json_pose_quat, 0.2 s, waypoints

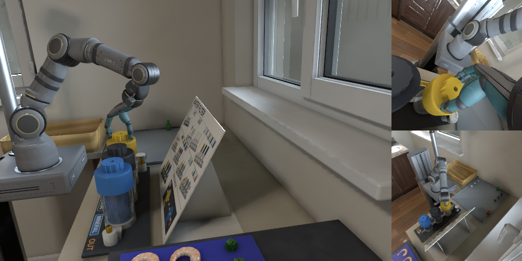R 361 -109 177, 0 1 -100, -87 50 1, 61, tips 13 2 104, 18 76 106, 3 75 105. Base. Camera 484 -1009 449, 12 95 -29, 99 -14 -5
{"arm": {"position": [0.361, -0.109, 0.177], "rotation": [0.000, 0.500, -0.866, -0.004], "gripper": 0.061, "thumb": [0.013, 0.002, 0.104], "index": [0.018, 0.076, 0.106], "middle": [0.003, 0.075, 0.105]}, "base": [0.000, 0.000, 0.000]}

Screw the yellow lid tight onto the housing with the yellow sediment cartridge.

{"arm": {"position": [0.361, -0.110, 0.178], "rotation": [0.000, 0.501, -0.866, -0.004], "gripper": 0.067, "thumb": [0.012, -0.001, 0.104], "index": [0.018, 0.078, 0.106], "middle": [0.003, 0.078, 0.105]}}
